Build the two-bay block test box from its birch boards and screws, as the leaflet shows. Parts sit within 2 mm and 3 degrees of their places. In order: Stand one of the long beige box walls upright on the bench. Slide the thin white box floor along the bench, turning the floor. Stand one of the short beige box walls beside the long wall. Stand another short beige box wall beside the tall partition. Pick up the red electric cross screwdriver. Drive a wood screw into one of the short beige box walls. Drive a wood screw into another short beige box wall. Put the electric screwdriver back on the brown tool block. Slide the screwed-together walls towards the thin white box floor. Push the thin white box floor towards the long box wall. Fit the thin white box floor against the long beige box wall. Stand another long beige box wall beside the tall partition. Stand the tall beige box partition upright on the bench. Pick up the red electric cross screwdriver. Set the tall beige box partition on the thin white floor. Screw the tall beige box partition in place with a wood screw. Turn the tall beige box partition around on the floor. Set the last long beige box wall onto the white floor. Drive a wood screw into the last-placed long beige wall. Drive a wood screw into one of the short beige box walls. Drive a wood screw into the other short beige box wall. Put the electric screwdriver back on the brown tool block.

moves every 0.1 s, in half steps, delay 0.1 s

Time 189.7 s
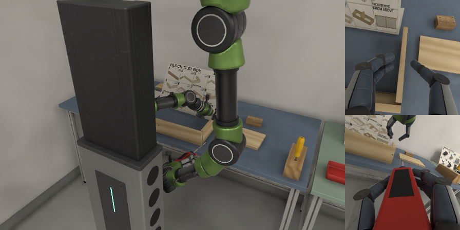C530 R515713515558506581574453451035t500474644i512526646m488526646e543635434 L548695580529574561589502455034t500526646i512475647m488475647e448635505

R485512518497482492500
hold
hold
hold
hold
hold
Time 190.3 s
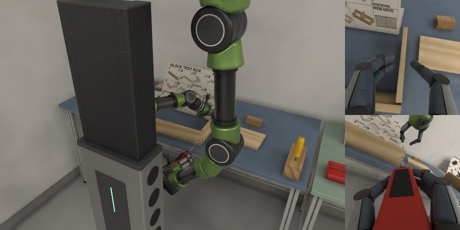C530 R513715517551505586576450458035t500474644i512526646m488526646e542636433 L548695580529574561589502455034t500526646i512475647m488475647e448635505

hold
R500500500
hold
hold
hold
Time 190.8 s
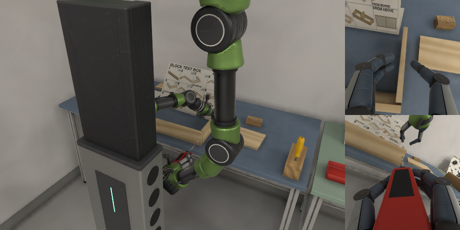C530 R513715517551505586576450458035t500474644i512526646m488526646e542636434 L548695580529574561589502455034t500526646i512475647m488475647e448635505

L506508511
R500498500 L513518525
R501498503 L520534538
R503498503 L523546541
R503498503 L521556540
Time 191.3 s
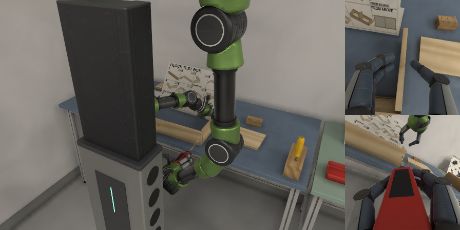C530 R513715518551505586576450458035t500474644i512526646m488526646e542636433 L551699585529574561589502455034t500526646i512475647m488475647e454634510

R503496503 L517564534
R502496505 L512568523
R502496505 L505566509
L499558502
R501496503 L498548499
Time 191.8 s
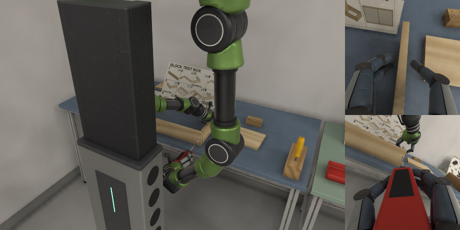C530 R514715519551505586576450458035t500474644i512526646m488526646e542636433 L554714591529574561589502455034t500526646i512475647m488475647e464630518

R503496503 L498534499
R502498505 L498524499
R501498503 L499516497
R499498502 L498510499
hold
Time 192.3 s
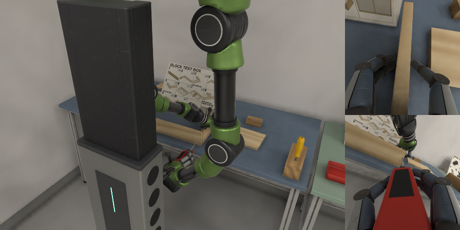C530 R515714520551505586576450458035t500474644i512526646m488526646e542635432 L554720591529574560589502455034t500526646i512475647m488475647e468627522

L496506498
hold
Lt500495500i500504500m500505500
Lt500494500i500505500m500506500
Lt500494500i500505500m500506500
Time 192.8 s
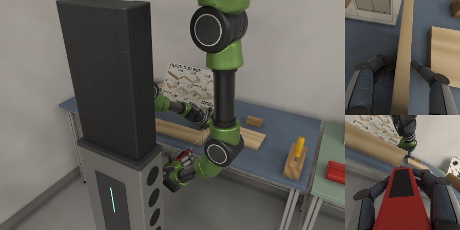C530 R514714520551505586576450458035t500474644i512526646m488526646e542636432 L554720591529575559589502454029t500523646i512477647m488477647e469627522

Lt500494500i500505500m500506500
Lt500494500i500505500m500506500
Lt500494500i500505500m500506500
Lt500494500i500505500m500506500
Lt500499500i500505500m500501499
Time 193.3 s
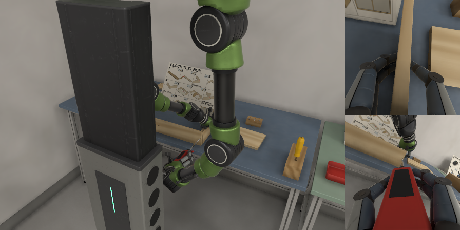C530 R514714520551505586576450458035t500474644i512526646m488526646e542636432 L554720591528575559589502454013t500515646i512484647m488485647e469627522

Lt500498499i500501500m500503499
Lt500483492i500512495m500515494
Lt500468481i500524488m500526487
Lt500461471i500532482m500534481
Lt500462472
hold
Lt500463473
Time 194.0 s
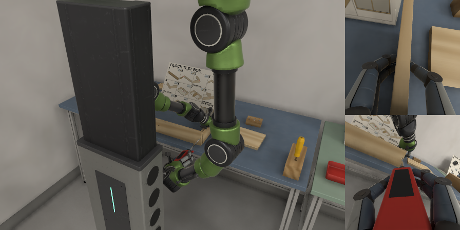C530 R515714520551505586576450458035t500474644i512526646m488526646e542636432 L554721591528576559589502454008t500512645i512486646m488486647e469626523

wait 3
L495500498
L495496496
hold
L494494493505502498500
L495494491
L493498490
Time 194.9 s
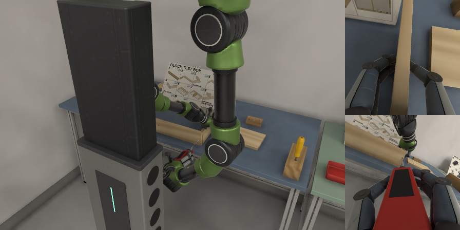C530 R515715520551505586576450458035t500474644i512526646m488526646e542636432 L554720591529576559589502454008t500512645i512486646m488487647e468627521

L495502491
L497506492
L496508494
L496508494
L494510495
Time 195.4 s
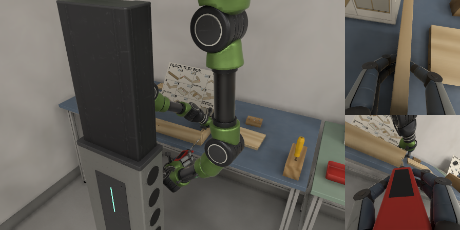C530 R514714520551505586576450458035t500474644i512526646m488526646e542635432 L554721590529576559589502454008t500511644i512486646m488486647e468627522

hold
Rt500539481i500465484
hold
hold
L494508493
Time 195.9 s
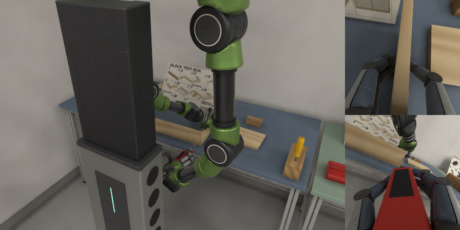C530 R514714520551505586575450458035t500474644i512526646m488526646e542636432 L554721590529576558589502454008t500511644i512486646m488486647e469626522

L494506493
L494504493
L494500493
L494498493
L494496493505502498500
